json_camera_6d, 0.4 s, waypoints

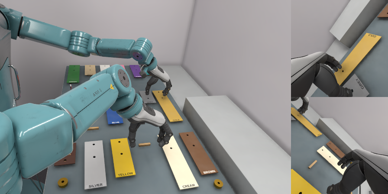R 4 124 576, -10 85 52, 97 -5 26, 64, tips 15 7 125, 21 87 126, 4 87 125. L 48 -20 907, -20 74 64, -95 0 -30, 64, tips 15 -7 124, 22 -85 126, 4 -87 126. Base. Camera 512, 10 -85 -52
{"right": {"position": [0.004, 0.124, 0.576], "rotation": [-0.242, -0.532, 0.811, 0.965, -0.046, 0.257], "gripper": 0.064, "thumb": [0.015, 0.007, 0.125], "index": [0.021, 0.087, 0.126], "middle": [0.004, 0.087, 0.125]}, "left": {"position": [0.048, -0.020, 0.907], "rotation": [0.217, 0.672, -0.708, -0.955, -0.004, -0.297], "gripper": 0.064, "thumb": [0.015, -0.007, 0.124], "index": [0.022, -0.085, 0.126], "middle": [0.004, -0.087, 0.126]}, "base": [0.000, 0.000, 0.000]}

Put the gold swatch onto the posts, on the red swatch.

{"right": {"position": [0.004, 0.125, 0.577], "rotation": [-0.242, -0.532, 0.811, 0.965, -0.046, 0.258], "gripper": 0.065, "thumb": [0.015, 0.007, 0.125], "index": [0.021, 0.087, 0.126], "middle": [0.004, 0.086, 0.125]}, "left": {"position": [0.094, 0.000, 0.878], "rotation": [0.238, 0.532, -0.812, -0.966, 0.043, -0.255], "gripper": 0.065, "thumb": [0.015, -0.007, 0.124], "index": [0.021, -0.086, 0.126], "middle": [0.004, -0.087, 0.126]}, "base": [0.000, 0.000, 0.000]}
